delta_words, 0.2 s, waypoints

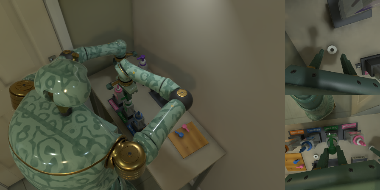R -81 1021 708, 0 100 1, -65 -1 76, 23. L -130 1149 972, 0 100 0, 8 0 -100, 51. Base. Camera 2025, 0 82 57, 100 1 0

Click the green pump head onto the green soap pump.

R down 15 tipaway 0 close 11 L down 1 away 1 tipaway 0 B500500500
